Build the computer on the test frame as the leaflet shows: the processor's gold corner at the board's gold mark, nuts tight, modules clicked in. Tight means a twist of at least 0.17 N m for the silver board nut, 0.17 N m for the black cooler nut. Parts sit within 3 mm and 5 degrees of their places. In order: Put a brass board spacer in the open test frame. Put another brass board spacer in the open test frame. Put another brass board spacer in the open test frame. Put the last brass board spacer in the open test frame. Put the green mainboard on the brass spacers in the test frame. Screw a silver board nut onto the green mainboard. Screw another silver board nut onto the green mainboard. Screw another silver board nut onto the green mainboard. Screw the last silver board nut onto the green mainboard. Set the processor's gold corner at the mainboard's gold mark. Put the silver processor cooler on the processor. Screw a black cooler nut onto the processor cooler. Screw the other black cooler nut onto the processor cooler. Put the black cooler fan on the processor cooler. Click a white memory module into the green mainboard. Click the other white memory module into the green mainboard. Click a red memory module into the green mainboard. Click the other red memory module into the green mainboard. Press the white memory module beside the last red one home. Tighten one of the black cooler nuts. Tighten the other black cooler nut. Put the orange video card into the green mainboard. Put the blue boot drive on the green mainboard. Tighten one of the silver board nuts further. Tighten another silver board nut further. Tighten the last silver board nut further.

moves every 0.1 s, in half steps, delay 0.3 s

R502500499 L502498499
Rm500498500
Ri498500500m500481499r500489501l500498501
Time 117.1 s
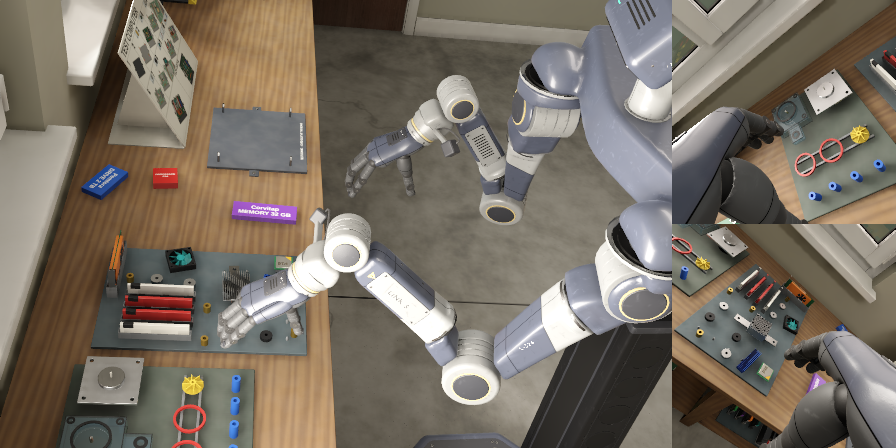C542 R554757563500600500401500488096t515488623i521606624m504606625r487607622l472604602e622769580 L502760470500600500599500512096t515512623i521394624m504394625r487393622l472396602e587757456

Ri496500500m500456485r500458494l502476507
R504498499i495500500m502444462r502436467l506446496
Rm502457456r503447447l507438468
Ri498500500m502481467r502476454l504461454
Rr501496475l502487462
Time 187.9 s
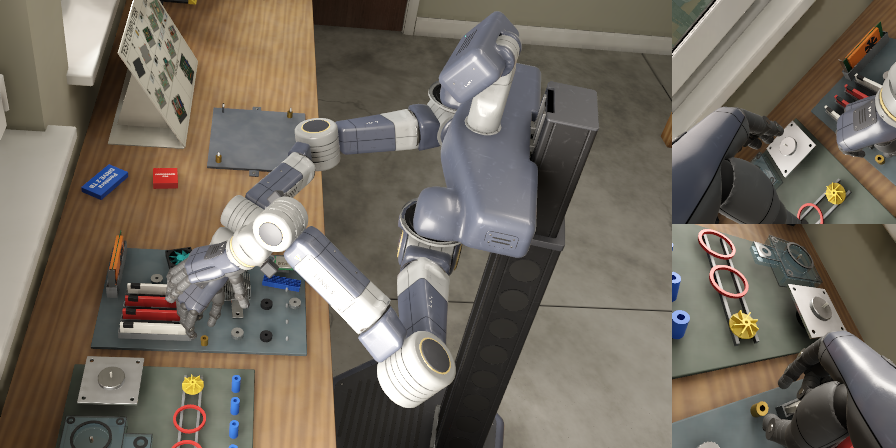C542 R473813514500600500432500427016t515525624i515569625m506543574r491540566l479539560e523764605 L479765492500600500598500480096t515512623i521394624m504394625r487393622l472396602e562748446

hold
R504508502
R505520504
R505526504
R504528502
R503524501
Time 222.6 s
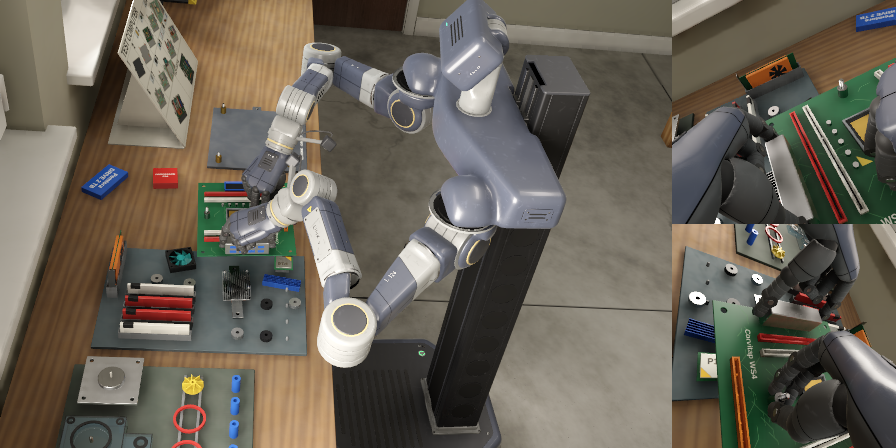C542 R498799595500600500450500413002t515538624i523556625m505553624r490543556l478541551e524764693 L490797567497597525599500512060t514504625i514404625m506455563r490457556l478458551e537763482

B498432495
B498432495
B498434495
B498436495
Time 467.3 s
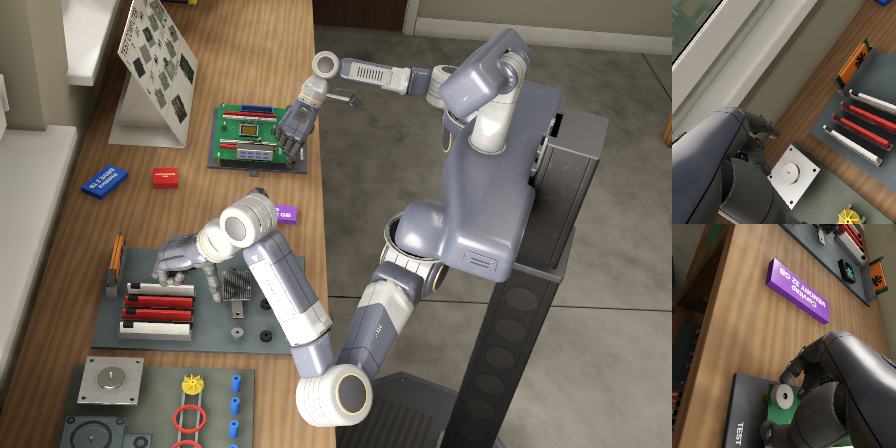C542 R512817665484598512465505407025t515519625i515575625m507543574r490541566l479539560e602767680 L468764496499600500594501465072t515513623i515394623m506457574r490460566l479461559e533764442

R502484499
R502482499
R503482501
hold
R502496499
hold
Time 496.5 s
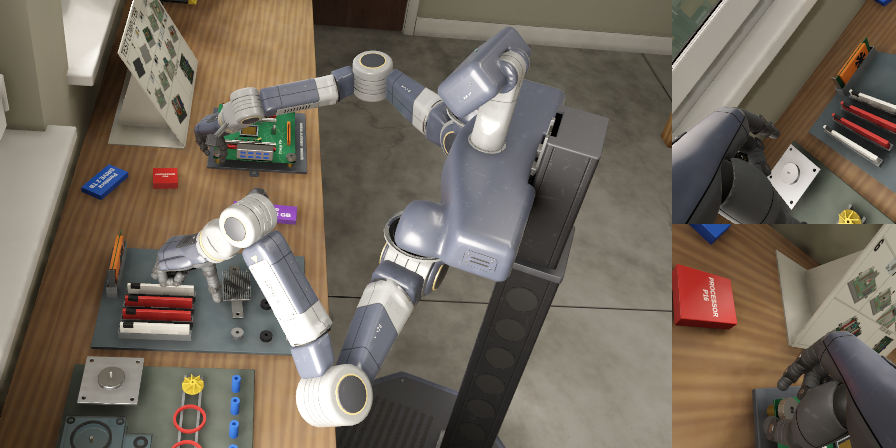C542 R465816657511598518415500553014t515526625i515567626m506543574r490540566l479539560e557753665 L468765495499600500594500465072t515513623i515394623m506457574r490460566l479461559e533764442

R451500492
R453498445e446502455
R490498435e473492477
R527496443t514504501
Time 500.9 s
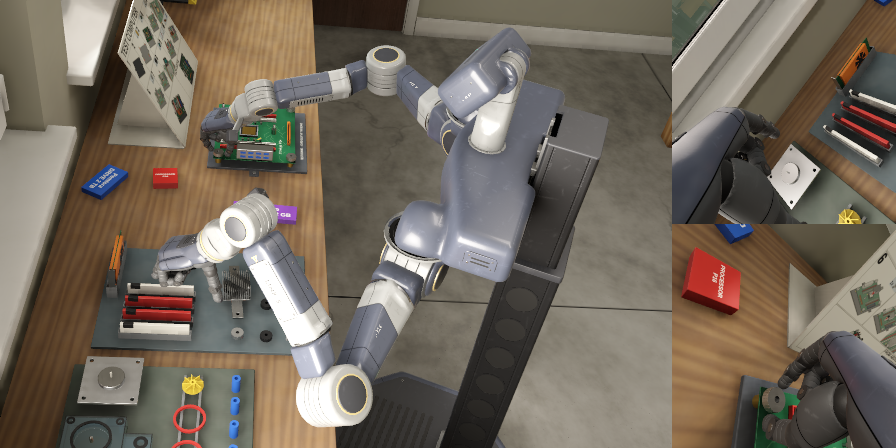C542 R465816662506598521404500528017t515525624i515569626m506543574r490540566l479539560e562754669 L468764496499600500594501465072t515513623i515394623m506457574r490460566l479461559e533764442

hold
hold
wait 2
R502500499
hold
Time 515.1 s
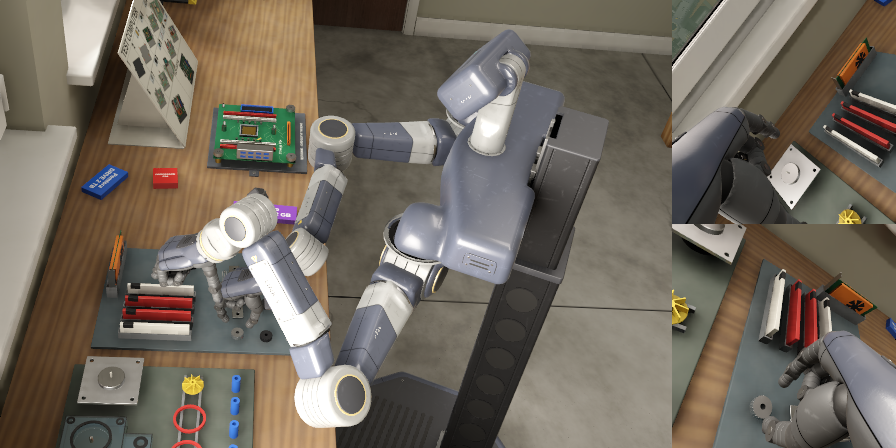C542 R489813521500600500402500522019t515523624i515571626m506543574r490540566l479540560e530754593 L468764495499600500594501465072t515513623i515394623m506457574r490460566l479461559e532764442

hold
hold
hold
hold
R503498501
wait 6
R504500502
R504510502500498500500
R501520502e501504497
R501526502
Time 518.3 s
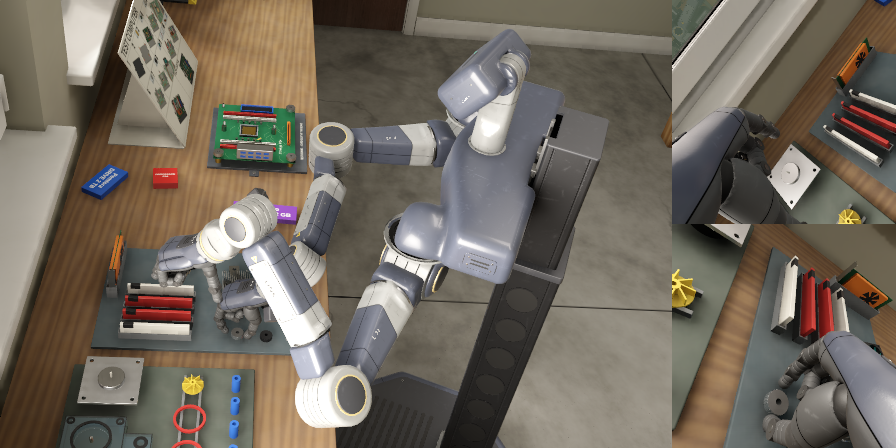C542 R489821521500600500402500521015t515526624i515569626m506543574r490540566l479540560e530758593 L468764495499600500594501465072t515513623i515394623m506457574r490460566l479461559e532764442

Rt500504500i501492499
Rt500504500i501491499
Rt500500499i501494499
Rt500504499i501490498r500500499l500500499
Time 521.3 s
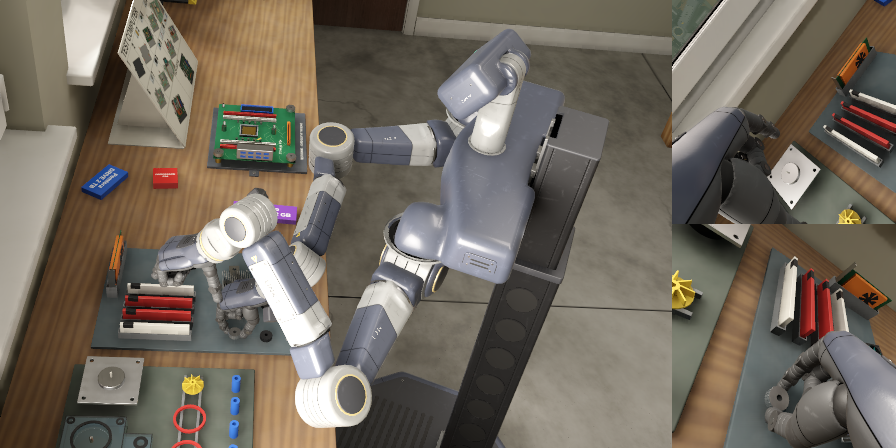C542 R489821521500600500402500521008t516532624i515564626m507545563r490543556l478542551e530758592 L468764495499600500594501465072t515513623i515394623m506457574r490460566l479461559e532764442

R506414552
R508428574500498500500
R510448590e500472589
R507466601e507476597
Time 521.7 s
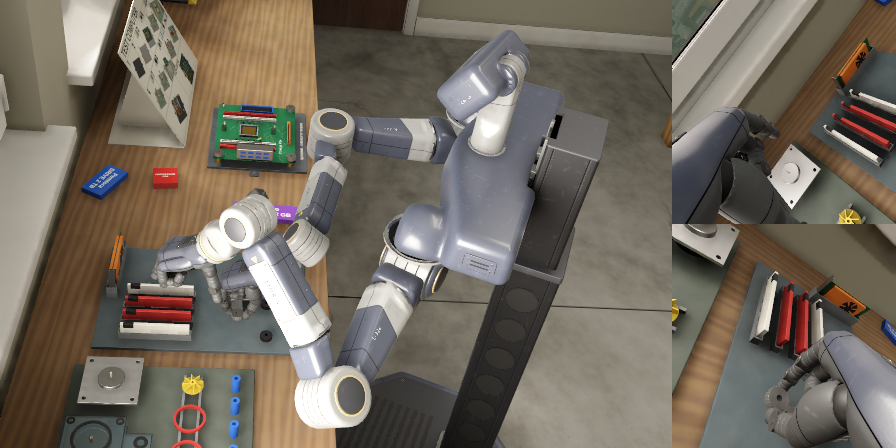C542 R489805527500600500402500521008t515531624i515564626m507545563r490543556l478542551e529750600 L468764495499600500594501465072t515513623i515394623m506457574r490460566l479461559e532764442

R508480605e515484601
R511490606e522496601
R511496606500498500500e531496600
R509500607e538500597
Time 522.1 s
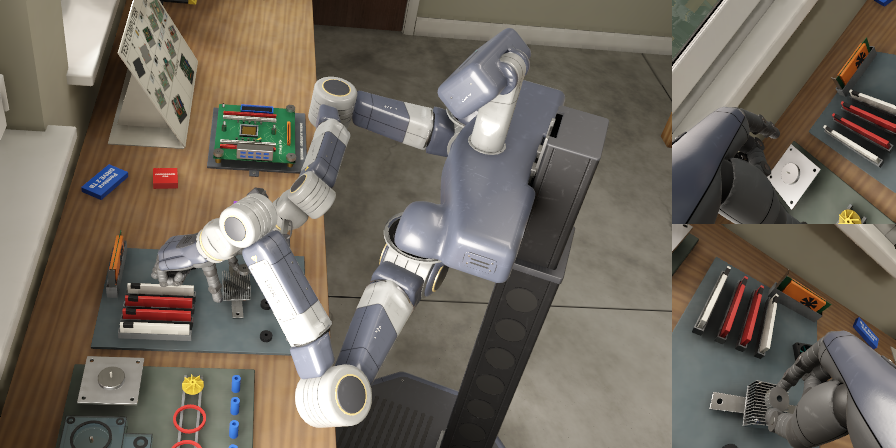C542 R491797549500600500402500520008t515531624i515564626m507545563r490543556l478542551e530744622 L468764496499600500594500465072t515513623i515394623m506457574r490460566l479461559e532764442

R509498607e546502594
R509498607e555502593
R508500605500498500500e562502586
R508500605e570504583
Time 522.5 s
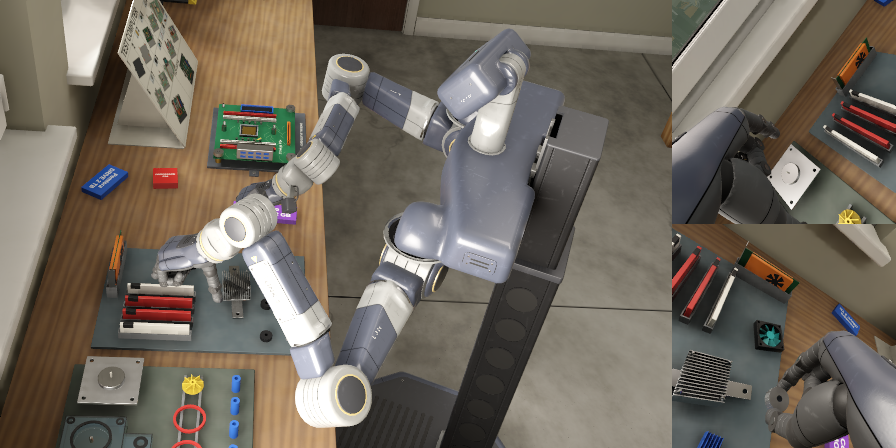C542 R493796573500600500402500519008t515531624i515564626m507545563r490543556l478542551e539744644 L468764495499600500594501465072t515513623i515394623m506457574r490460566l479461559e533764442

R509498607e577508579
R509498607502500499500t502512497e579506568
R509500607e586506563
R509500607500498500500e590508555
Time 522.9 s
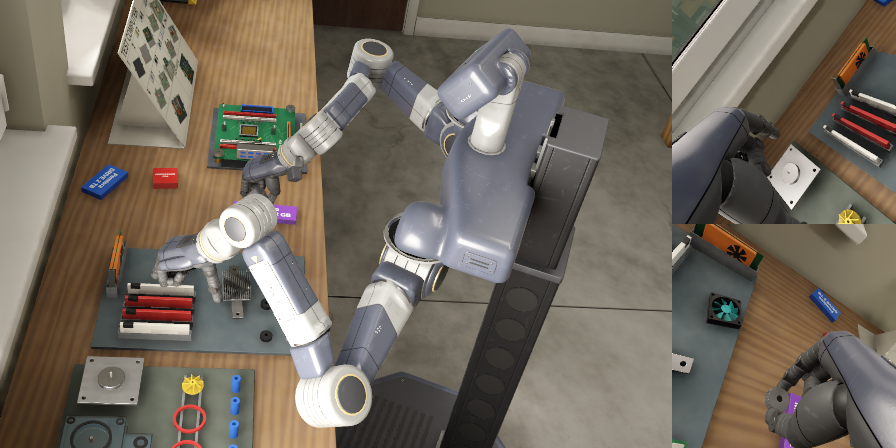C542 R494796597500600500402500518008t515531624i515564626m507545563r490543556l478542551e555745664 L468764495499600500594501465072t515513623i515394623m506457574r490460566l479461559e533763442

R511498606
R509498607
R509500607e578512527
R508500605e575512522
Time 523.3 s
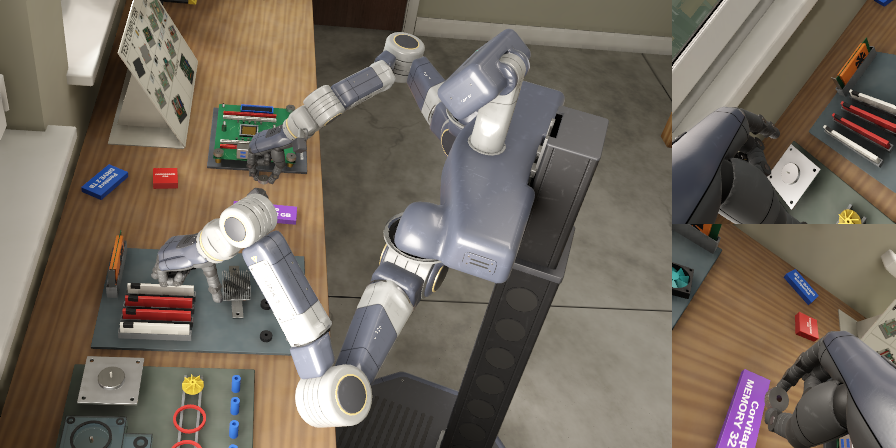C542 R496796620500600500402500517008t516531624i515564626m507545563r490543556l478542551e575747676 L468764496499600500594501465072t515513623i515394623m506457574r490460566l479461559e533764442

R508498605500498500500e568510515
R509498607e563512511
R509498607e549516508
R508500605e542512505
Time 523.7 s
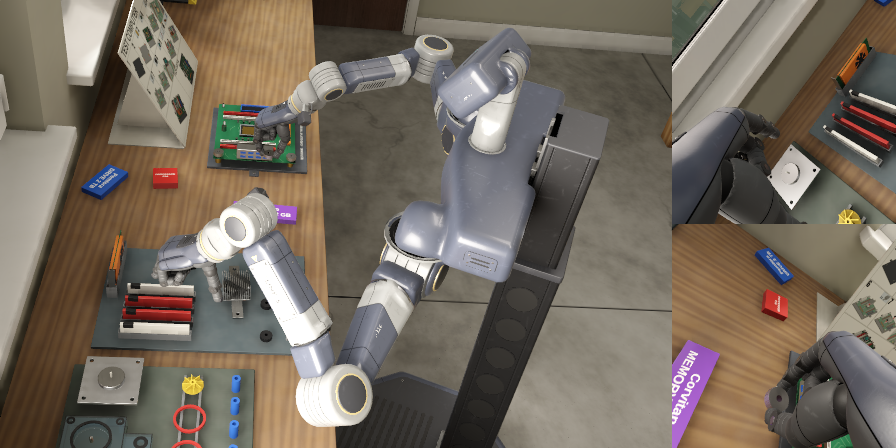C542 R497796644500600500401500517008t516531624i515564626m507545563r490543556l478542551e591750681 L468764496499600500594501465072t515513623i515394623m506457574r490460566l479461559e533764442

R509500607501498502500e533512502
R509498607e524514501
R508498605
R510500604
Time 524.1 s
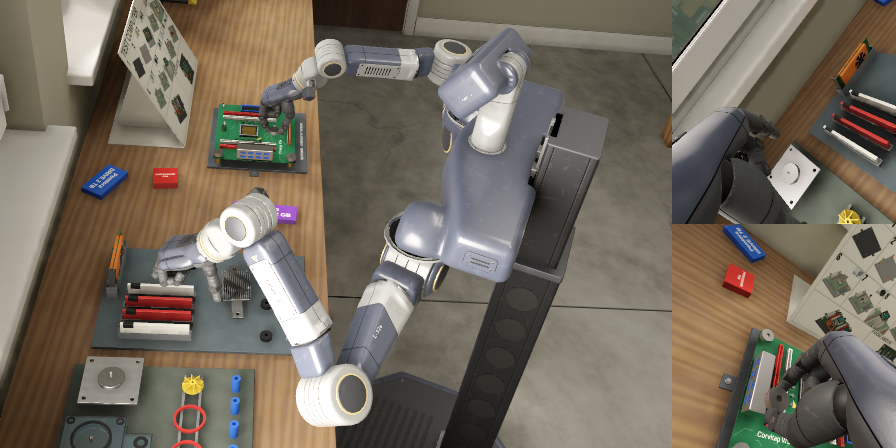C542 R499797668500600500401500516008t516531624i515564626m507545563r490543556l478542551e602753682 L468764496499600500594501465072t515513623i515394623m506457574r490460566l479461559e532764442

R510502601502498499500
R507510587e490510499
R505518564e490506499
R503514534
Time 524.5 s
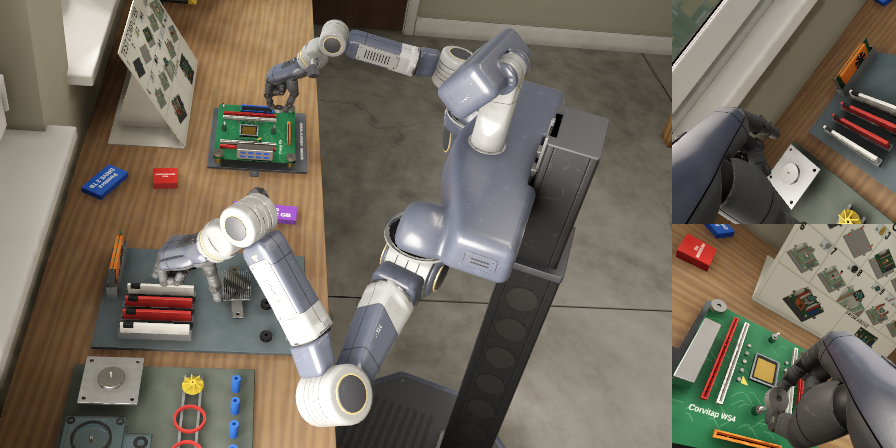C542 R501797692500600500401500515008t516531624i515564626m507545563r490543556l478542551e603757682 L468764496499600500594501465072t515513623i515394623m506457574r490460566l479461559e533764442

hold
R502498499
hold
hold
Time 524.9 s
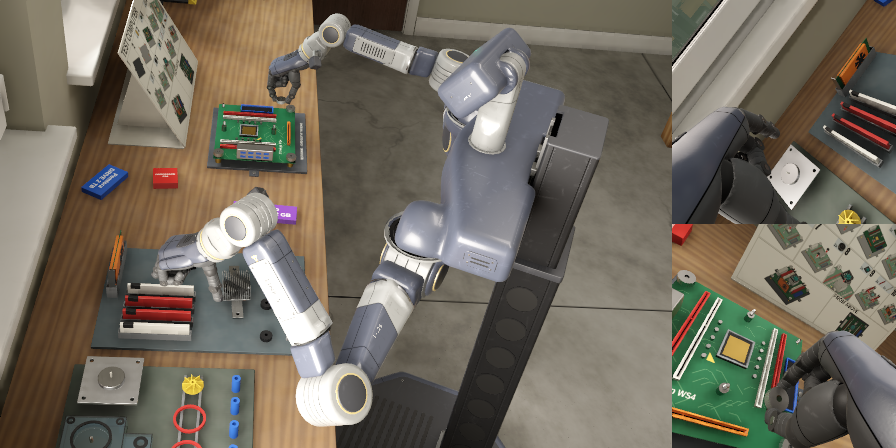C542 R501800701500600500401500515008t516531624i515564626m507545563r490543556l478542551e602758682 L468764496499600500594501465072t515513623i515394623m506457574r490460566l479461559e533764442

hold
hold
R499498498
hold
R502498499
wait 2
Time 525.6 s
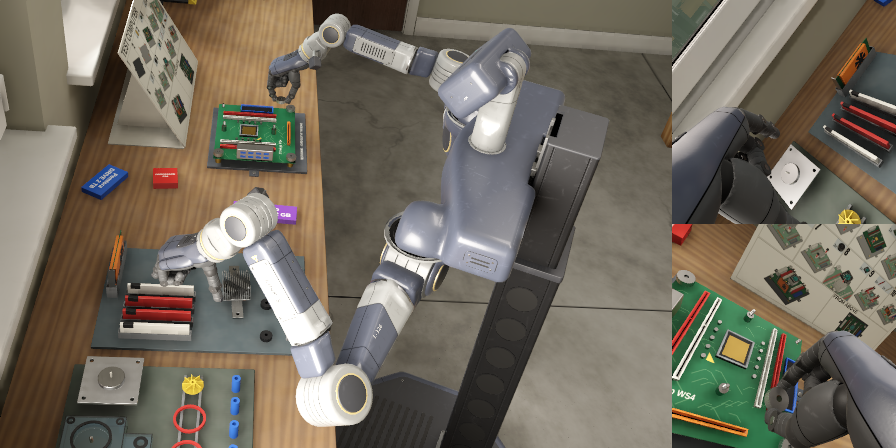C542 R501800701500600500401500515008t516531624i515564626m507545563r490543556l478542551e602758682 L468764496499600500594501465072t515513623i515394623m506457574r490460566l479461559e533764442

R502498499
hold
B502494505
Ri502488497 B505481516
B509468528
B512457536
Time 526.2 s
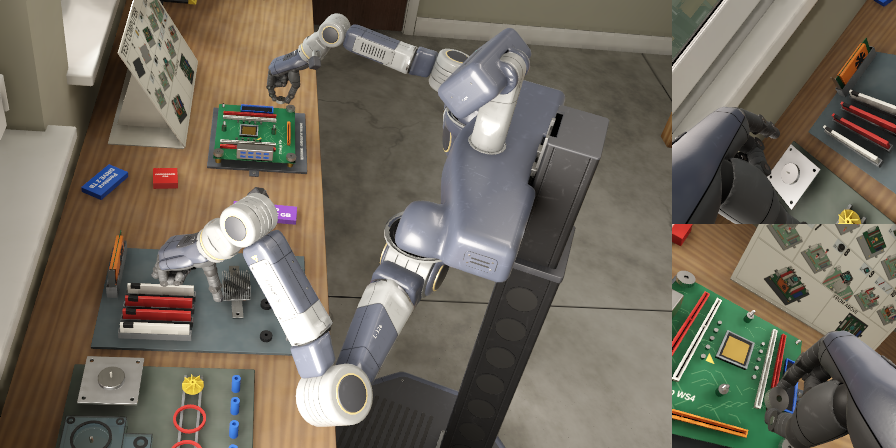C542 R501799701500600500401500515008t516531624i515564626m507545563r490543556l478542551e602758682 L468764496499600500594501465072t515513623i515394623m506457574r490460566l479461559e533764443

B515449542
B516444546
B516445547
B515449544
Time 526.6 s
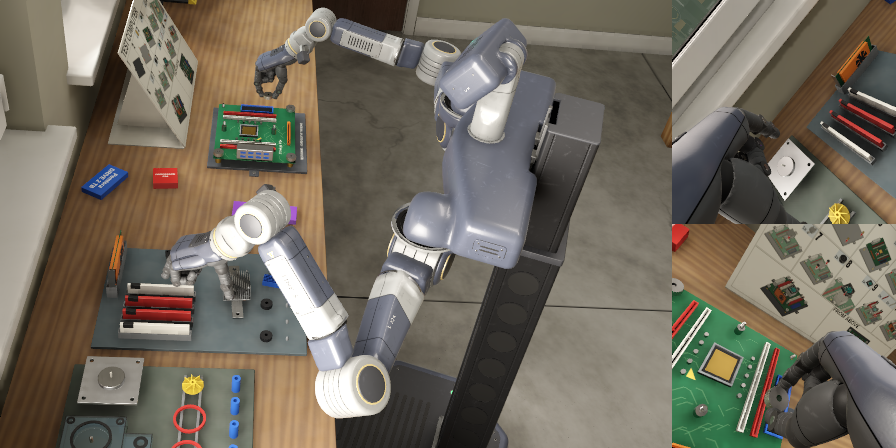C542 R489799707500600500400500506008t516532624i515564626m507545563r490543556l478542551e589758700 L475764499499600500597501474072t515513623i515394623m506457574r490460566l479461559e546763455

B513456538
B510466530
B506478519
B503491508
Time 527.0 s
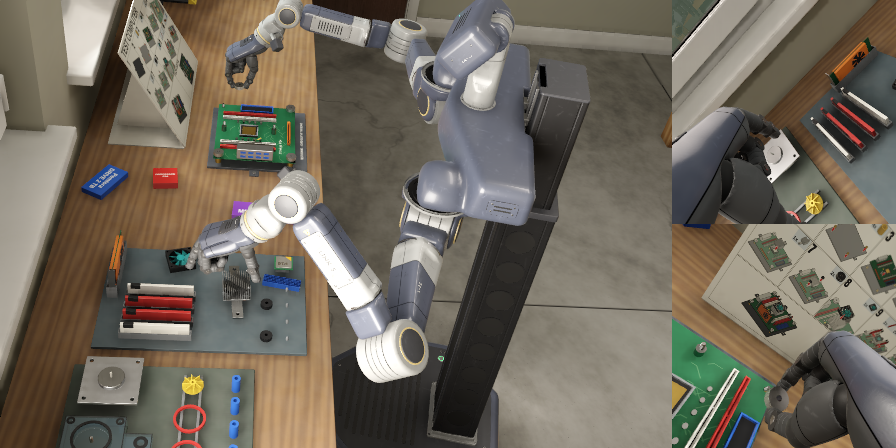C542 R469800715500600500400500491008t516532624i515564626m507545563r490543556l478542551e570758721 L485764507499600499599501488072t515513623i515394623m506457574r490460566l479461559e561764472

hold
hold
hold
hold
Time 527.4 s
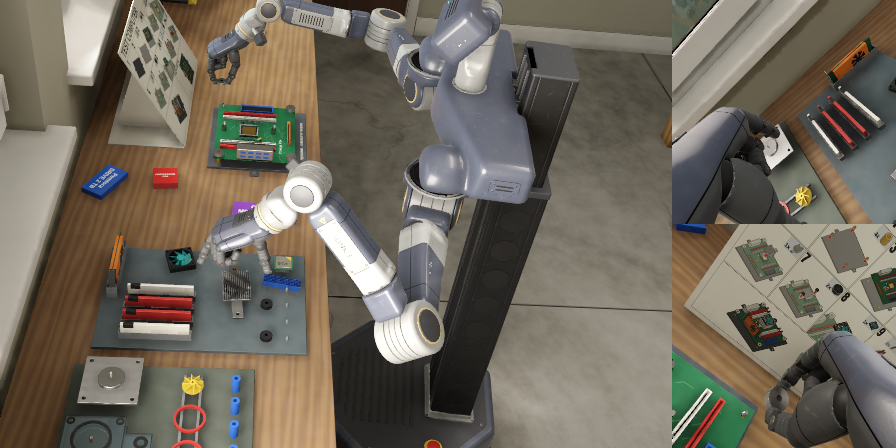C542 R461800716500600500401500487008t516532624i515564626m507545563r490543556l478542551e564758725 L487764510499600499600501493072t515513623i515394623m506457574r490460566l479461559e564764476

hold
hold
hold
hold
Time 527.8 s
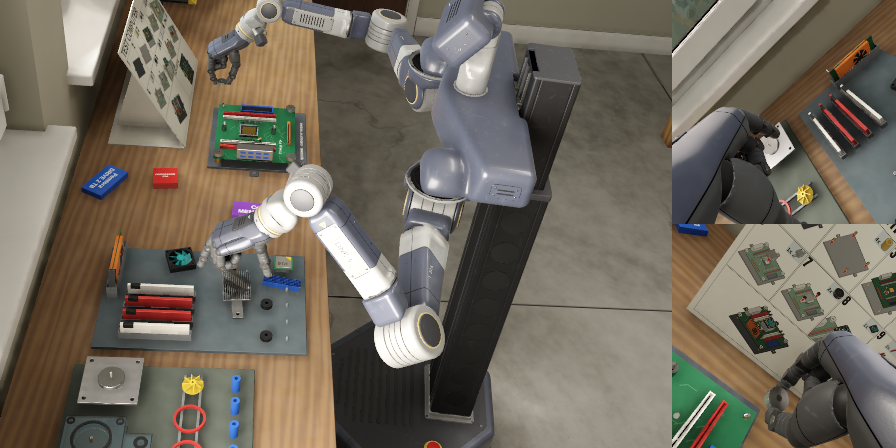C542 R462799716500600500401500487008t516532624i515564626m507545563r490543556l478542551e564758725 L487764509499600499600501493072t515513623i515394623m506457574r490460566l479461559e564764476

hold
hold
hold
hold
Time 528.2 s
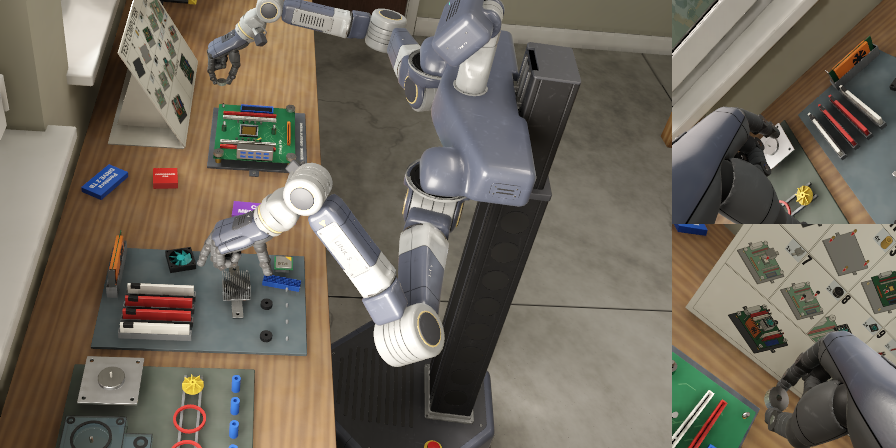C542 R462799716500600500401500487008t516532624i515564626m507545563r490543556l478542551e564758725 L487764509499600499600501493072t515513623i515394623m506457574r490460566l479461559e564764476

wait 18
R503486501
R503480501
R506510501
R508546502
R507554503
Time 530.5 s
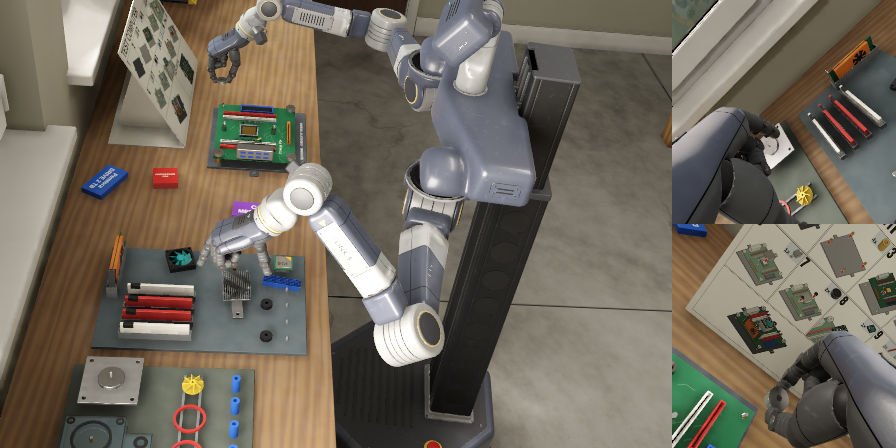C542 R462797716500600500401500487008t516532624i515564626m507545563r490543556l478542551e564757725 L487764509499600499600501493072t515513623i515394623m506457574r490460566l479461559e564764476

R503542501e503520498
R501522502e502508499
R503506501e497502499
hold
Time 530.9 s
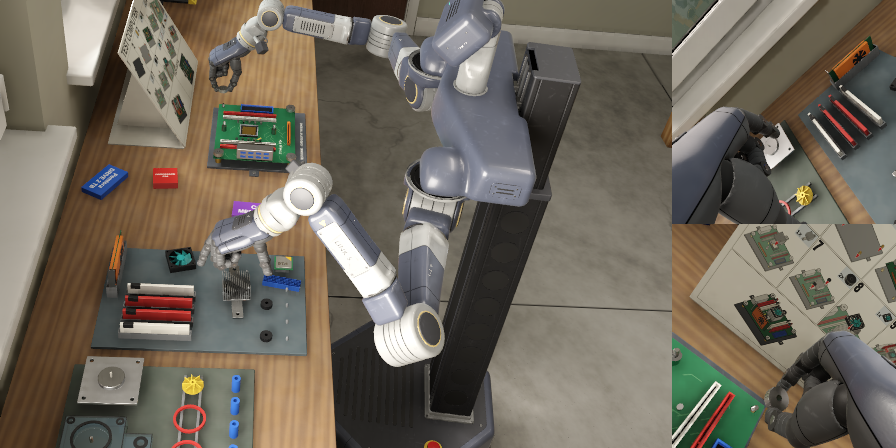C542 R462807716500600500401500487008t516532624i515564626m507545563r490543556l478542551e565762725 L487764509499600499600501493072t515513623i515394623m506457574r490460566l479461559e564764476

hold
hold
Rt502513496
hold
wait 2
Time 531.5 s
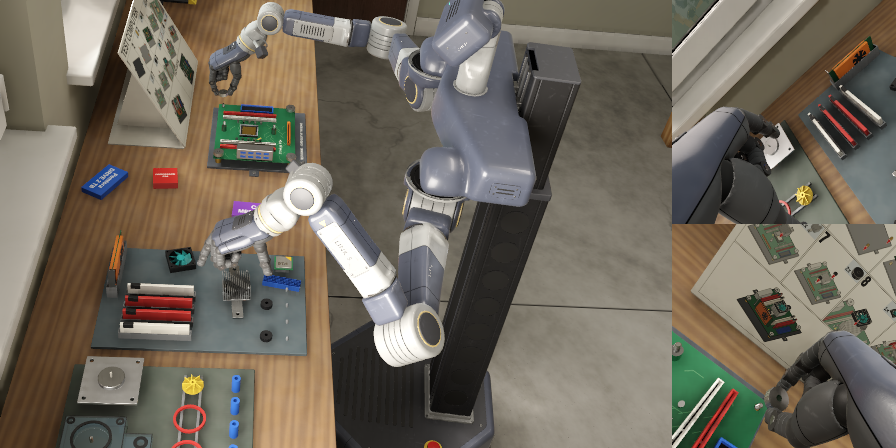C542 R463808716500600500401500487008t516532624i515564626m507545563r490543556l478542551e566763725 L487764509499600499600501493072t515513623i515394623m506457574r490460566l479461559e564764476

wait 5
Rt501512496i502487496
hold
hold
hold
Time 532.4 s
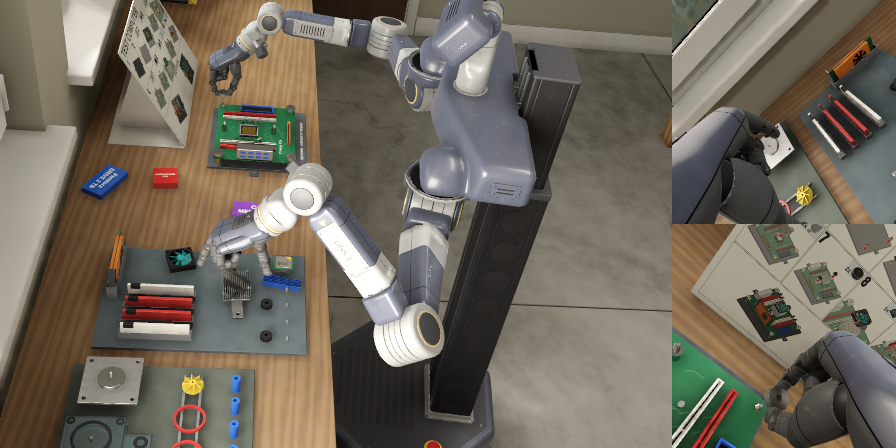C542 R463808716500600500401500487008t516532624i515564626m507545563r490543556l478542551e566763725 L487764509499600499600501493072t515513623i515394623m506457574r490460566l479461559e564764476

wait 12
R502502499501500502500
R503506498501500504500
R504510499
R503510501502500503500
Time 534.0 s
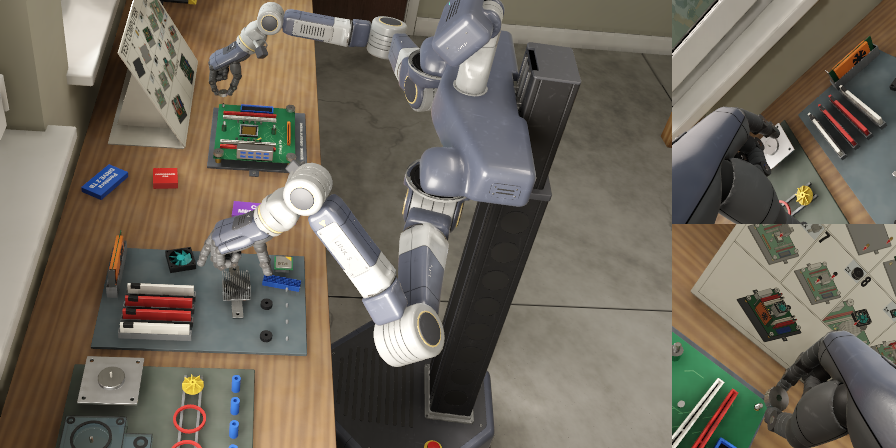C542 R462808716500600501401500487008t516532624i515564626m507545563r490543556l478542551e566763725 L487764509499600499600501493072t515513623i515394623m506457574r490460566l479461559e564764476

R503510501
R502510499
R502510499
R502508499
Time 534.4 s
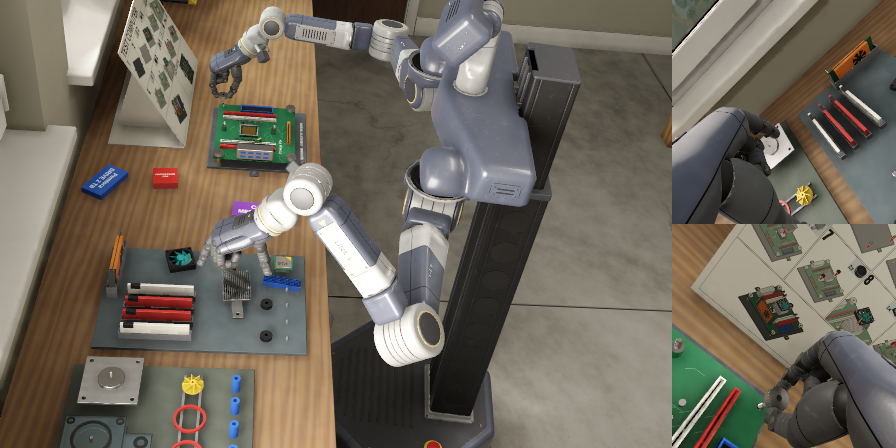C542 R463811716497600502401497487008t516532624i515564626m507545563r490543556l478542551e567765725 L487764509499600499600501493072t515513623i515394623m506457574r490460566l479461559e564764476

R503508501
R503510501
R502510499
R502508499
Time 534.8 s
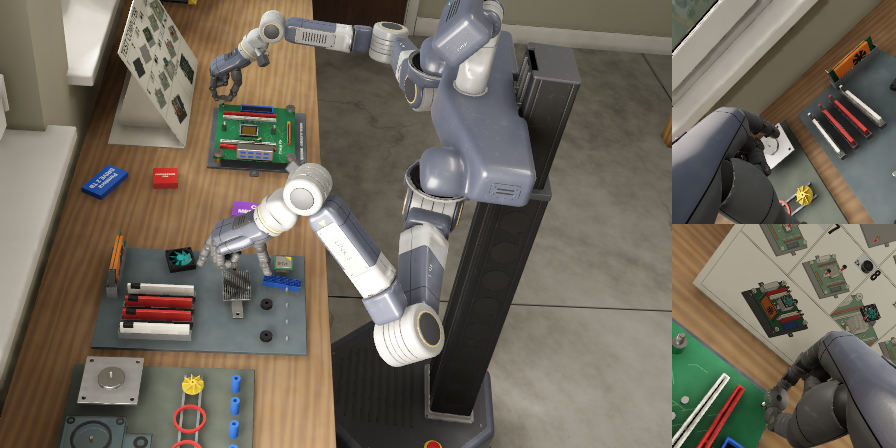C542 R463813716497600502401498487008t516532624i515564626m507545563r490543556l478542551e567766725 L487764509499600499600501493072t515513623i515394623m506457574r490460566l479461559e564764476

R502508499
R502508499
hold
hold
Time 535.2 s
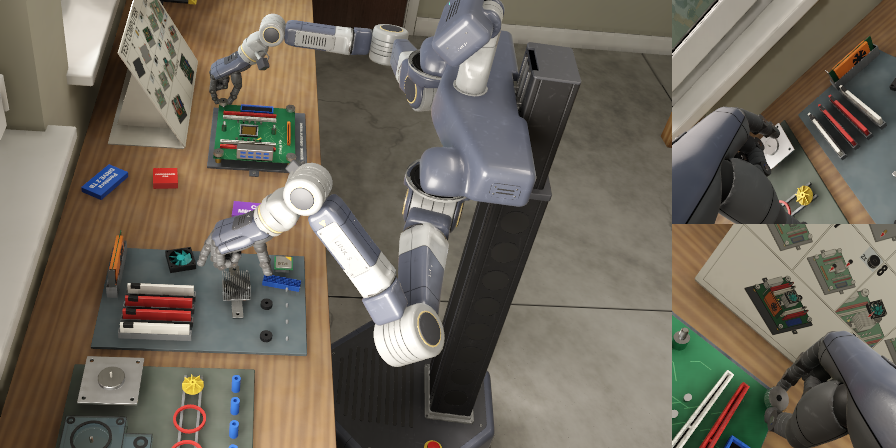C542 R463816716497600502401498487008t516531624i515564626m507545563r490543556l478542551e567768725 L487764509499600499600501493072t515513623i515394623m506457574r490460566l479461559e564764476

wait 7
R499498498498500497500t500509498i501492498
R496496498497500495500t500503499i500498499
R498498497498500497500t500499500i500501500
R503500493t500499500i500503500
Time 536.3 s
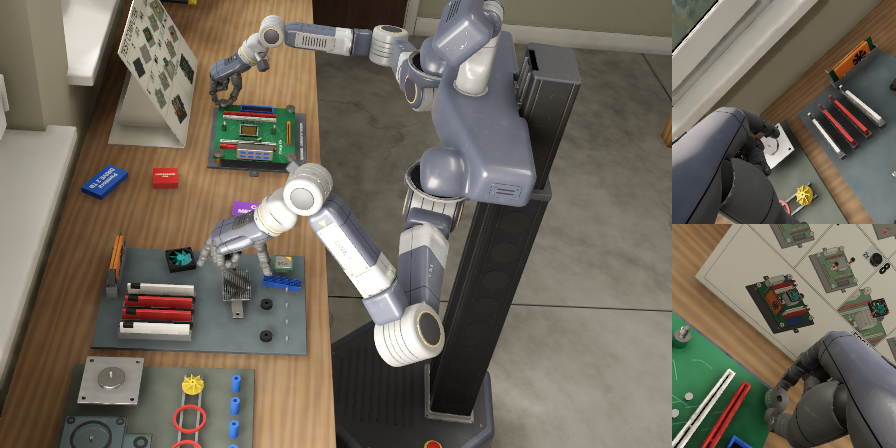C542 R463816716497600501401498487008t516531624i515564626m507545563r490543556l478542551e567768725 L488764509499600499600501493072t515513623i515394623m506457574r490460566l479461559e564764476

R518500476t501498500i500504500e515496504
R533498471e527494508
R522496522t500499500i500503500m500500501r500499501l500500501e518498505
R497498572i500501500m500499505r500498504e492500498
